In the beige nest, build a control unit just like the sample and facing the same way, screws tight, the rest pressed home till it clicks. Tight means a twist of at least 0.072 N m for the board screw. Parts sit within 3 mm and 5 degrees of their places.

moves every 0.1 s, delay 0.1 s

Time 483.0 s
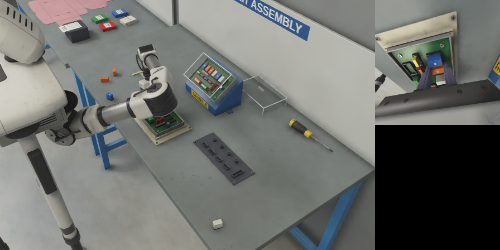C543 R465750552515596478584500555027e475681477

hold
R499503501
R499501501501500501515
R499500501501500501506
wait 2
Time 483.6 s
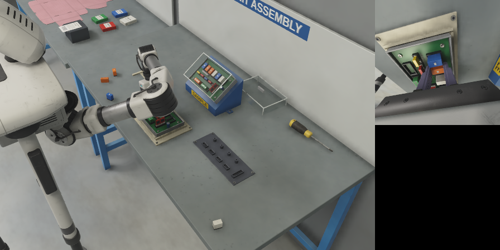C543 R465750552514597478584500555035e475681477

R500498500
R500487500
R498475503500499500500
R489468515502491501500
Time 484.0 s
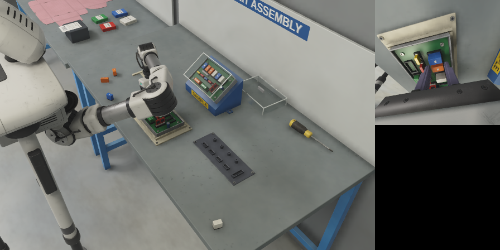C543 R465747552514597479584500555033e475680477

R478469529503482502500
R467479542503477503500
R460490550503475504509
R457498553503474504500
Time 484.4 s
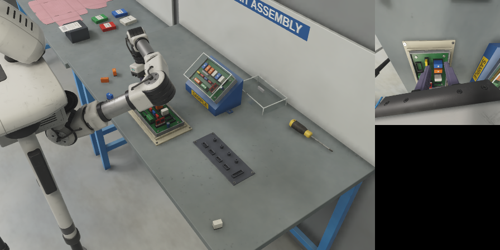C543 R454736566515598487566500575033e473677485

R457501553503474504500
R457502553502474505500
R457503553502474505500
R456503553502474505500
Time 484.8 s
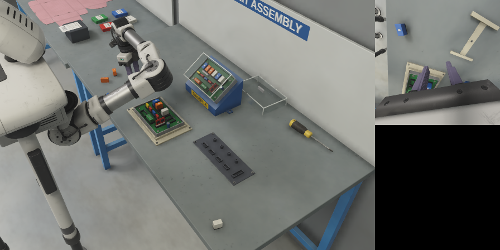C543 R435736589512599495532501595042e471680508

R456502553502474505500
R456504553501474506500
R458508551500475505500
R464516543500478504500
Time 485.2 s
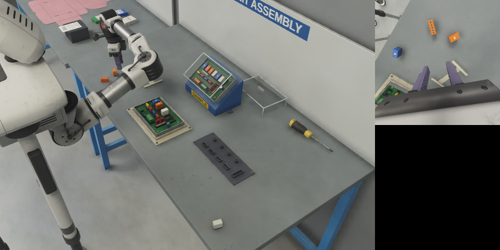C543 R416737611505600500494501600042e461686531

R472522533500481504500
R485520519500488503500
R495513508501495501500
R499506502
